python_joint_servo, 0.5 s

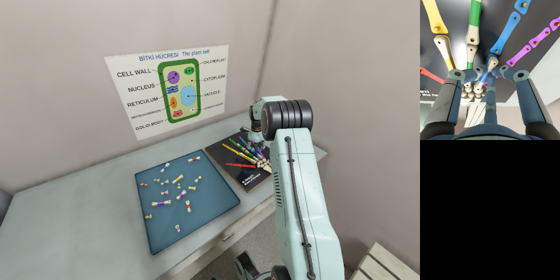R joints 37 41 72 -2 58 67, 447 -398 47, -8 -13 -99, -21 -97 14, 7, tips 0 -14 146, 8 7 144, -7 7 145. Torso joints 165. Base. Camera 52 165 646, 65 -41 -64, -53 -85 0
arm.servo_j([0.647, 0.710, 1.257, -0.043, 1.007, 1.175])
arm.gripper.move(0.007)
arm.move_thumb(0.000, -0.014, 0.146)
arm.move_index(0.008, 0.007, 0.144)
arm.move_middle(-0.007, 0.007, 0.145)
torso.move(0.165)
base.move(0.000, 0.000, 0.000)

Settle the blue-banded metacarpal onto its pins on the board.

arm.servo_j([0.643, 0.724, 1.264, -0.055, 0.986, 1.186])
arm.gripper.move(0.000)
arm.move_thumb(0.000, -0.009, 0.144)
arm.move_index(0.008, 0.004, 0.143)
arm.move_middle(-0.006, 0.003, 0.143)
